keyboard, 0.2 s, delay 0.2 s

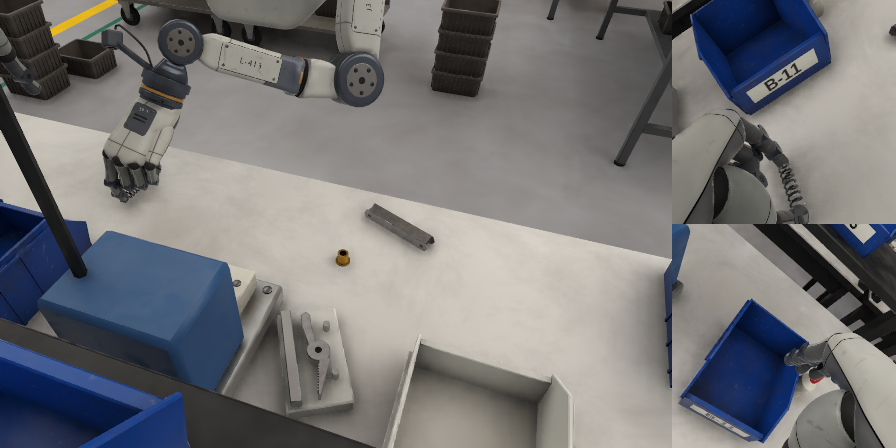R -388 288 485, 0 100 1, -32 1 -95, 96, tips 15 -12 123, 21 106 124, 4 106 125, -13 107 122, -28 104 102. L -298 464 570, -17 98 8, 39 -1 92, 21, tips 15 -23 124, 15 -75 125, 6 -44 69, -10 -40 61, -21 -40 55. Camera 483, 1 69 72, 100 -2 0

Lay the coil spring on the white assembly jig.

L> d30 r19 s13 q6 x15 middle 0 0 -2 ring 0 0 -1 little 0 -1 -1
